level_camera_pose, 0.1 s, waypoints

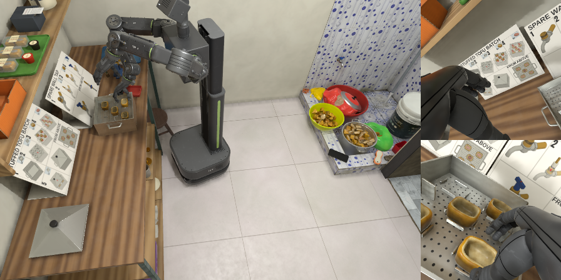R -530 1164 1188, 5 97 -24, -98 0 -22, 50, tips 13 8 105, 20 71 106, 5 71 105, -9 33 56, -18 33 52. L -476 830 991, 0 100 0, 91 0 42, 81, tips 13 10 103, 18 -89 104, 3 -90 105, -11 -90 102, -24 -88 86. Base. Camera 1266, 0 80 60, 100 0 0
R367791547505597476402500478050t500500500i500500500m500500500r500500500l500500500 L381707498500600500591500542081t500500500i500500500m500500500r500500500l500500500 B500500500

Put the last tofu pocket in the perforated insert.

R354778563503598479404497471053t500498500i500502500m500502500l500500498 B500500501
